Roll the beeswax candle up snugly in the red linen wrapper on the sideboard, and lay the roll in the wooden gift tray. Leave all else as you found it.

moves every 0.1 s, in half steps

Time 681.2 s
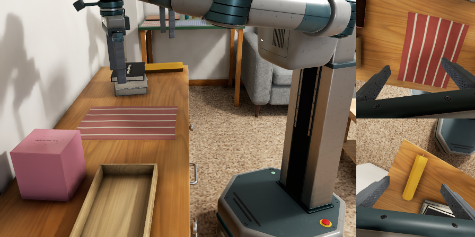C525 R487581651500600500531500405128e532529721 L454578494500600500468500595128e529523455

R502498498500500500460 L502498498
R496512502496504500460
R488536505488508497460
R475568511480516497471
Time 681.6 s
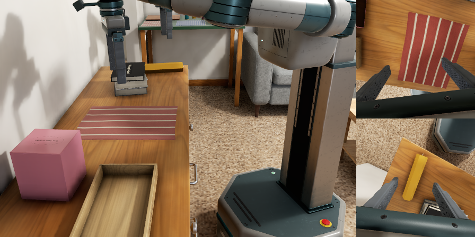C525 R485584651501600497529497404072e533530721 L454578493500600500468500595128e529523455

R465596514472522494500 L504498500
R463608510470526494500
R470608504472524494500
R482594495478520497500
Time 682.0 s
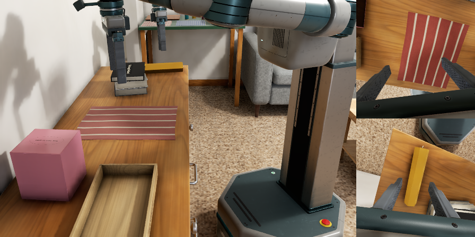C525 R480601653504598481516480403066e538539724 L455578494500600500468500595128e529523455

R493578488484514499500
R499552486490508501500
R503528490494504502500
hold
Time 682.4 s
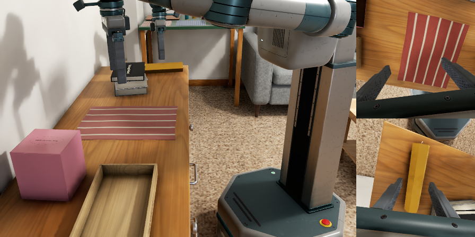C525 R479610651503597475511475404066e540542725 L455578494500600500468500595128e529523455

R502502498
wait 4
R504496498
R504494498
hold
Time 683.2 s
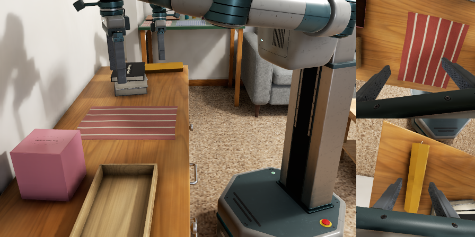C525 R479610651503597475511474404066e540543725 L455578494500600500468500595128e529523455

hold
hold
R502500498
R502512494
R503528490
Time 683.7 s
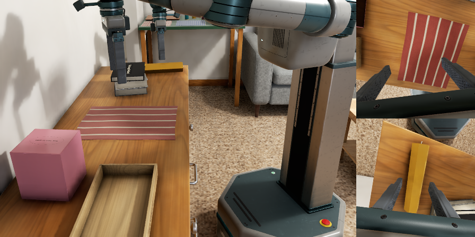C525 R479610651503597475511474404066e540543725 L455578494500600500468500595128e529523455

R503542486
R503548484
R503546486
R503538488
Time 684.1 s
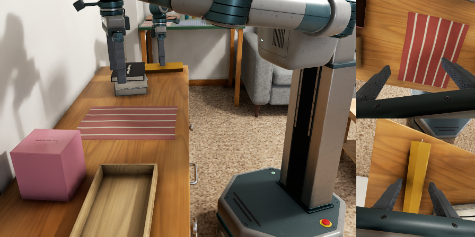C525 R479618649503597475511475404066e538542724 L455578494500600500468500595128e529523455

R502524492
hold
hold
hold
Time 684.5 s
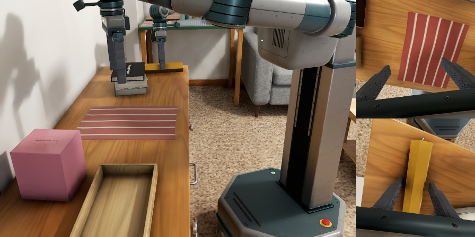C525 R479621648503597475511474404066e537541724 L455578494500600500468500595128e529523455

R502498498500500500460
R502498498500500500460
R502498498500500500460
R502498500500500500460
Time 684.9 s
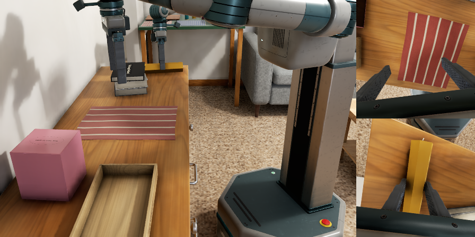C525 R479621648503597475511474404046e537541724 L455578494500600500468500595128e529523455

R502494500500500500490 L506500498500502500460
R502472504500500500490 L520504493500512500460
R502442506500500500490 L539508488500526500460
R499404510 L555512483500538500460
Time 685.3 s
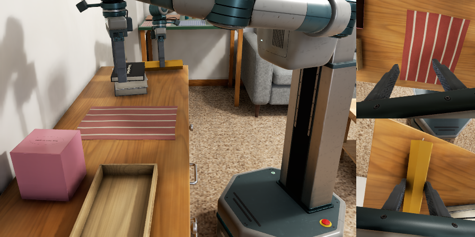C525 R479616649503597474511474404046e538542724 L458579493500600500476500597069e531524453

R502378508500502500500 L565514482500544500460
R500364494500508500500 L569516480500548500476
R498366470500514500500 L569516480502548500500
R496386434500522500500 L569516480502550500500
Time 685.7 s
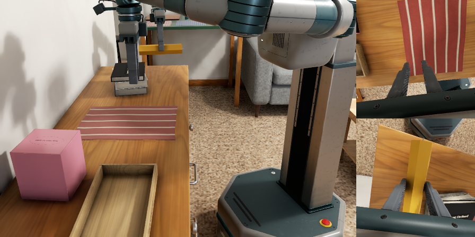C525 R478596647502597474506474404046e538540725 L468582490499600500502500600030e537526443

R494414399500530500500 L569516480502548500500
R495448376500536500500e415440451 L569516480500548498500e540510456
R496476362500540500500e405442441 L569516480500548498500
R496494358498542500500e402442430 L569516480500550498500
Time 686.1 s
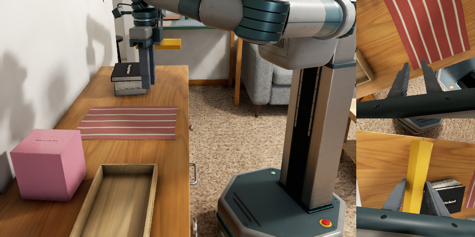C525 R477588628497597476487475404046e526530718 L479585487500600500529500596030e544528435

R496502354498542500500e396438418 L569516480500550500500
R496504354498540500500e395436406 L571518480500548500500
R496504354498540500500e394440394 L571516480500548500500
R496504356498540502500e398440384 L569516480500548498500
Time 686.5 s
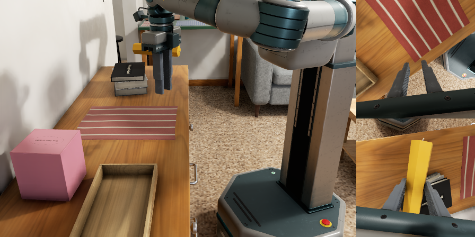C525 R476589605492597477465475410046e510520704 L490588484499600500554501584030e552531428

R496504356498542502500e401442370 L569516480500548498500
R496504356498542502500e406446361 L569516482500548498500
R496506356498542500500e410454347 L571516482500548500500
R496506354498540500500e418458343 L569516480500550500500
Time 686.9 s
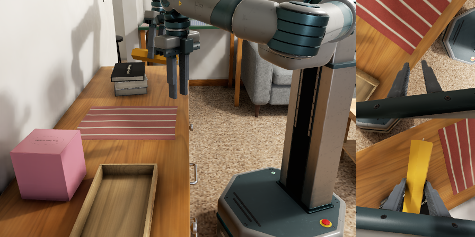C525 R475591582486597480445475420046e494511682 L500591481499600500575501567030e560533423

R494506355498540502500e429462336 L569518480500550500500
R494504355498540502500e439470332 L569516480500548498500
R494504357498542502500e451474331 L569516482500548498500
R496504358498542502500e461480330 L563514485500542498500
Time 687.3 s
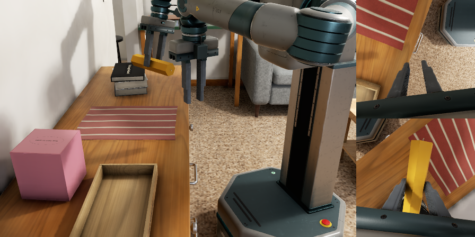C525 R474592559482597483428475435046e484505656 L511593478499600500590501544030e568535417

R496504358498542502500e471486328 L553512487500536500500
R496506358498540502500e481492329 L534508492500524500500
R494506359498540502500e491498331
R493504363498540502500e499504340 L508500500
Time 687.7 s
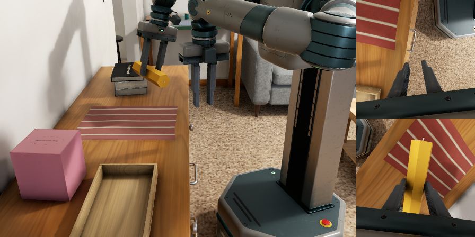C525 R474593536478597488416475453046e481503628 L516595476499600500595501532030e574536414

R495504372498538502500e506508350
R496502394498532502500e511508374
R498500420498524502500
R499498452 L502496504
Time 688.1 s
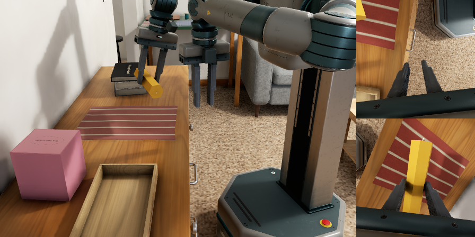C525 R473594519476597492409475468046e482503607 L517595476500600500595500531030e574536414

hold
hold
hold
R502496502500500500500
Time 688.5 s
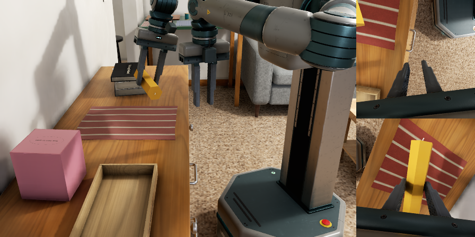C525 R473594517476597492408474470046e483504604 L517595476500600500595500531030e574536414

hold
hold
hold
R500496506 L502496504
hold
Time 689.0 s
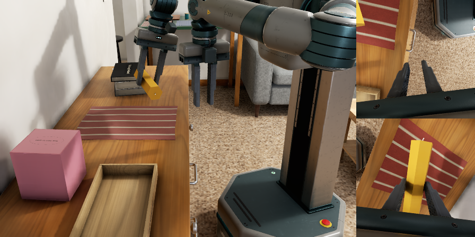C525 R473594517476597492408474470046e483504604 L517595476500600500595500532030e574536414

hold
hold
hold
B500503497
B501512490
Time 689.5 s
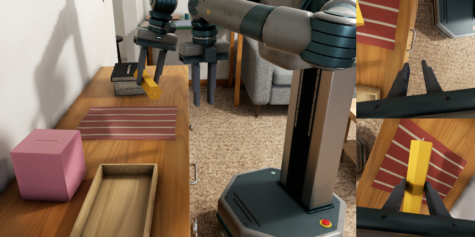C525 R473594517476597492408474470046e483504604 L517595476500600500595500531030e574536414

B502525479
B504539468
B506550459
B507558452
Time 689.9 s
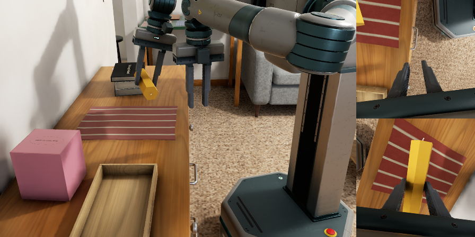C525 R471594516475597494406474478046e489504601 L512595471499600500597501523030e563536404

R502498498 B508563447
B508564445
B508563447
B507558451
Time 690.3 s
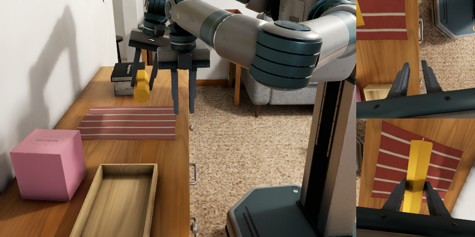C525 R468594512475597498404474492046e499504594 L501595462500600500600500508030e542536388

B506551457
B505541465
B503529475
L504496504500500500500 B501515487
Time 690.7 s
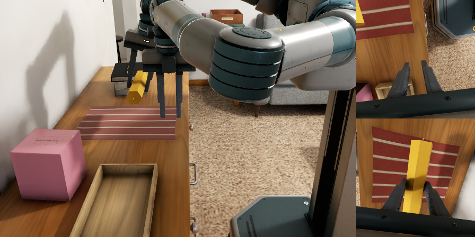C525 R466594510475597501403475502046e505504589 L493595457500600500600500497030e526536380

hold
hold
hold
hold
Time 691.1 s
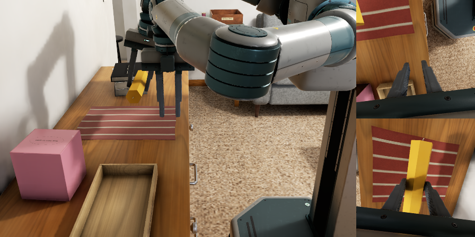C525 R466594511474597501403474503046e505504589 L493594457500600500600500497030e525536379

hold
hold
hold
hold
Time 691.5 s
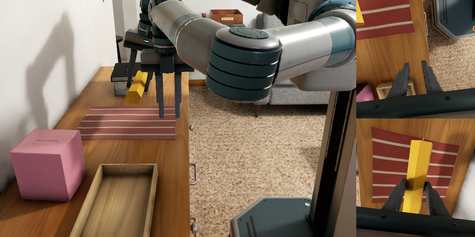C525 R466594510474597501403474503046e505504588 L493595456500600500600500497030e526536379

hold
hold
R502500502
R502522502
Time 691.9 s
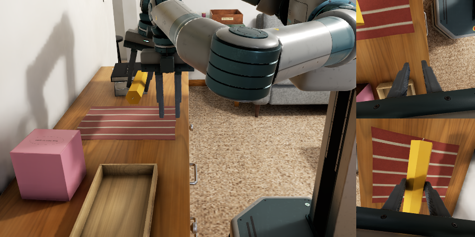C525 R466595510474597501403474503046e505504588 L493595457500600500600500497030e526536379

R502550500
R500582500
R500598498
R500598500
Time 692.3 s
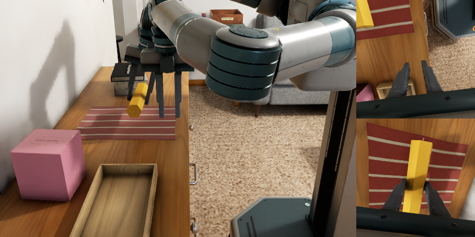C525 R465608510475597501403475503046e503510587 L493595457500600500600500497030e526536379

R500586500
R502568502
R502552502e491534489
R502532500
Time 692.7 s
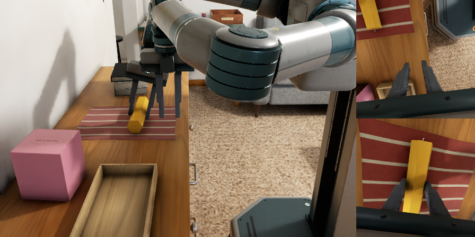C525 R465619510474597501403474503046e500518585 L493595457500600500600500497030e526536379

R502516502500500500517
hold
R502498502
hold
R504496502 L502500504
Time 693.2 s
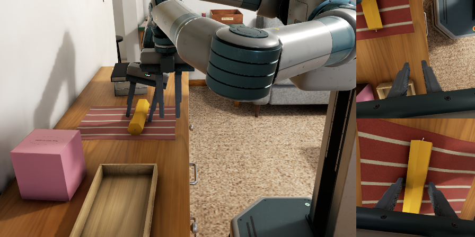C525 R465621510475597501403475503063e500519585 L493595457500600500600500497030e526536379

R510474501 L503510520
R522452505 L504524538
R545442522498500494500 L504542564
R571452548499500486500 L505556584
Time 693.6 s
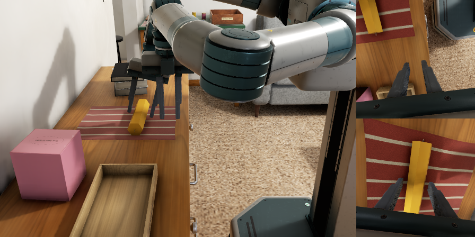C525 R468615510475597501403475503063e501516587 L493598461500600500600500497030e522538382

R592474571499500478500 L505566598
R605496586500500472500e519494587 L504570604
R611512594500500470500e521506593 L504570600
R609522592500500470500e521516589 L505570590
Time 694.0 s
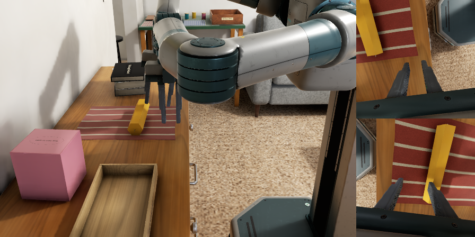C525 R483613523487599500401487503063e504513600 L493609477500600500600500497030e512544395

R590536575499500474500e514528569 L504568566
R565550552499500480500 L504566542
R537554528501500488500 L503558518500500500500
R517550513 L502548508
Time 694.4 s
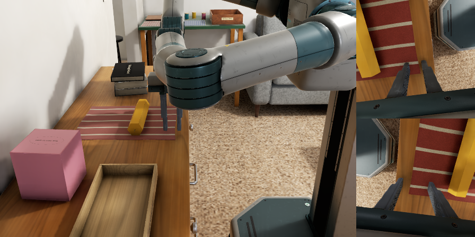C525 R494620533499600500400499503063e506517610 L494620485500600500600500497030e508551402

R508534504 L502530502
hold
hold
L502502500
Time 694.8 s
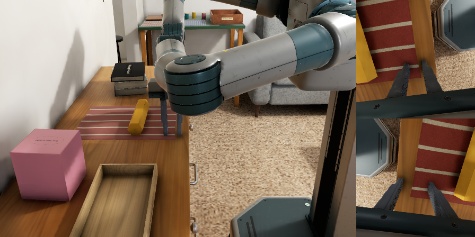C525 R495624533500600500400500503063e505520609 L494624486500600500600500497031e508553402

hold
hold
R502494502
R502488502
hold
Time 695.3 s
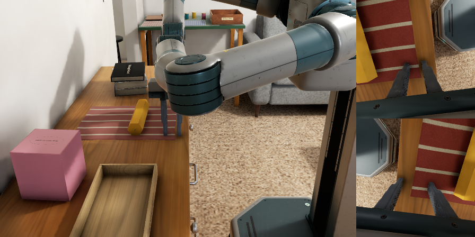C525 R495623533500600500400500503063e505520610 L494624486500600500600500497030e508553402

R500488500500500500467
R502496500
R502500500
R502508500
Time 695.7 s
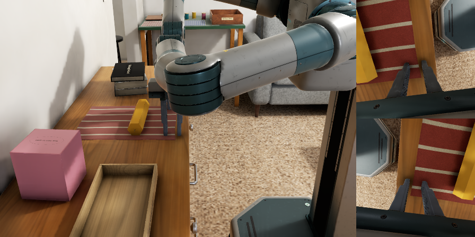C525 R495623533500600500400500503030e506519610 L494624486500600500600500497030e508553402

R502514500 L502504500
hold
hold
hold
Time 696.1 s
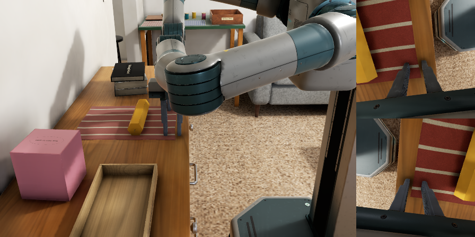C525 R495624533500600500400500503030e505520609 L494624486500600500600500497030e508553403

R502504500500500500470 L502504500500500500470
hold
hold
hold
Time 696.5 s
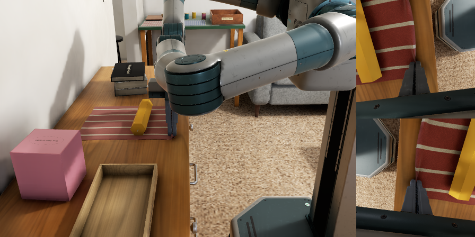C525 R495624533499600500400499503002e505520609 L493624486499600500600501497002e508553402

R502500502 L502500500
R498480502 L498480500
R490456503 L490456501
R478430503 L478430503e492452508
R468414504e514454505 L468414502
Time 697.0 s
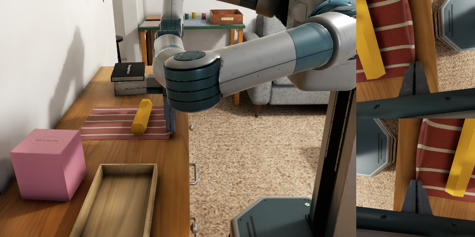C525 R493619533500600500400500503002e506518610 L492619486500600500600500497002e507550403

R454414503e514454505 L452412503
R438418503 L438418503
R424434504 L424432504
R414448503 L414448503
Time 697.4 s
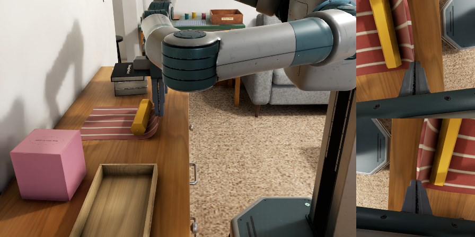C525 R484606534500600500400500503002e508511611 L483606486500600500600500497002e506542405

R408470505 L408470505
R404492505 L404492503
R410520503 L410520505
R418542503 L418540503
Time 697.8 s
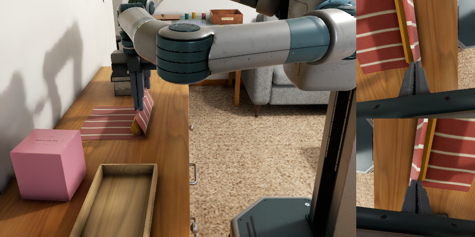C525 R469603534501600500400501503002e506514607 L467603487501600500600499497002e503540410

R438552503 L438552503
R458550502500500502538e485538479 L458552502500500502538
R478534503e491522485 L478536501
R492518502
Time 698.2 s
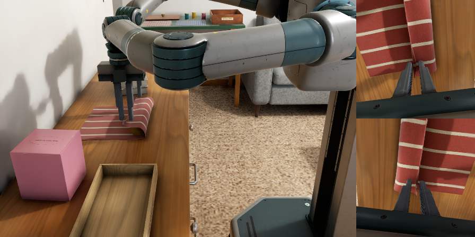C525 R460611534501600500400501503035e504520604 L459611487501600500600499497032e502545414

hold
R502498500500500504536 L504498500500500504536
R512486499497500512500 L514486501503500510500
R524474497497498522500 L526474501505500520500
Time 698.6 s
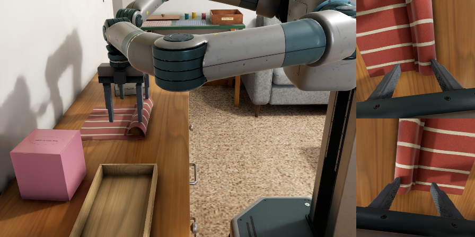C525 R460612534499600500400499503076e504519604 L459612487499600500600501497076e502545413

R541474490494498532500 L540472506508502531500
R551482483494498538494 L551482513508502536494
R553502475492498538500 L553502519510502539500e522508457
R546518472492498536500 L547520523510502537500
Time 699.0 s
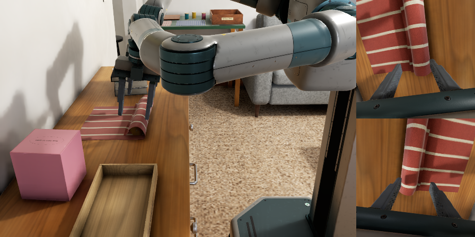C525 R467609532479598497402479503070e507512609 L465609489480598504598520496070e506545405

R525536477492498528500 L525536517508502529500
R505546484495500520500 L505546514507502520500
R490548491497500514500 L491548510505500512500
R486542495497500510500 L486542507504500508500
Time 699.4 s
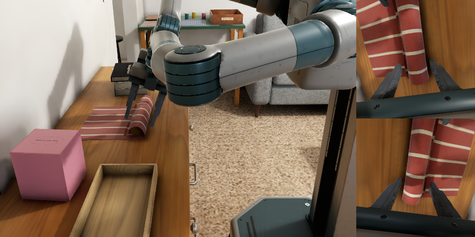C525 R469615529466594494406467503070e506515609 L468615491467594508594534497070e507550403

R490528497 L490530505
hold
R500504500 L502504502500500502500
hold
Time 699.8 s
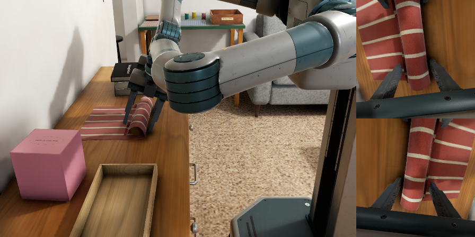C525 R467619529464593493407464503070e505518608 L466619492465593509593535497070e508552403

L502498500
hold
hold
R502498500500500502495 L502498500500500494460
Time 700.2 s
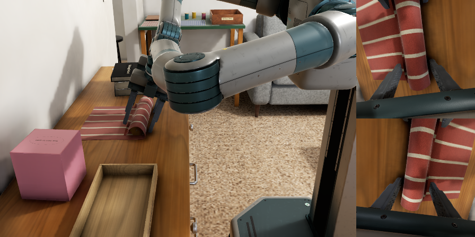C525 R467619529464593493407464503070e505519608 L466619492465593509593536497070e508552403

L502496500499500486460
R500496500500500504500 L502494500498500472460
R498496502500500506500 L502496500498500458490
R498496502502500508500 L504496500497500444490
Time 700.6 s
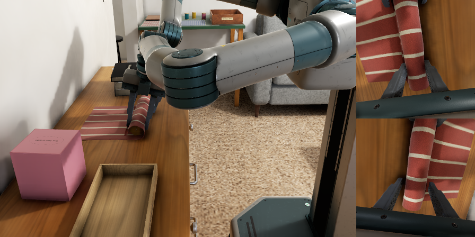C525 R467619529462592493408462503065e505519609 L466619491480598508598520497044e506551405

R498496502502500508500 L504494502498500434490
R498496500502500508500 L504494502498500428500
R496496500500500508500 L504494502498500428500
R496498500500500508500e500500496 L506494504500500434500
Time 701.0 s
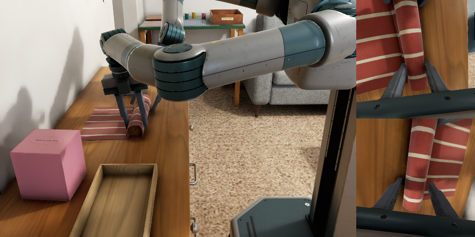C525 R466619529458590493409458503065e505519608 L466619491519598507598481497044e502551415

R498498502500500508500 L506494504499502442500e471512587
L506496502499502454500
R502496500500500504460 L504496500500500470500
R500496500500500496460 L502496500499500490500
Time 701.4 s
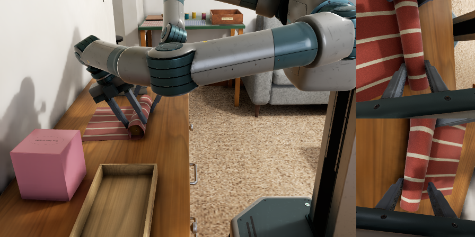C525 R466619529455589493411455503047e505519608 L466619492543590507590457498044e498553426

R502496500501500486460 L500496500500500508521
R500494500500500470490 L498494500500502530500
R502494502499502454490 L496494500501502548500
R502494500497502438490 L492492498502502564500
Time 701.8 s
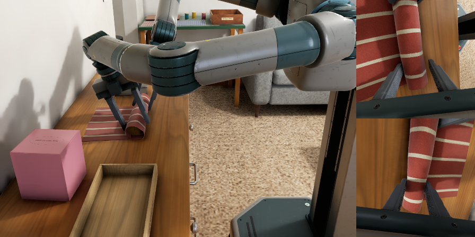C525 R466619529471596494404471503044e505517608 L466618492528596506596472497065e499551422

R502494498496500426490 L492494500504500574500
R504496496494500420490 L492496502506500580500
R506498496495500418500 L494498502506500580500
R508498496494500424500 L494500504506502576500
